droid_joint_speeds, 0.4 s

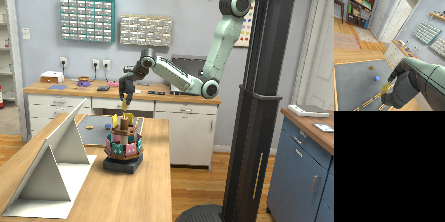R joints -12 9 112 -39 -103 64, 575 -19 212, 10 -2 -99, 42 -91 6, 23, tips 19 27 149, 20 85 150, 8 53 87, -14 48 77. Torso joints 829. Base. Camera 639 1330 601, -19 -93 -31, -98 18 6

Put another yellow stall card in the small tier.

[-0.40, 0.17, 0.13, 0.16, -0.03, -0.31, 0.83, 0.000, 0.000, 0.000, 0.000, -0.003, -0.001, 0.000, 0.000, 0.000, -0.001, 0.000, -0.003, 0.000, 0.000, 0.000, 0.000]
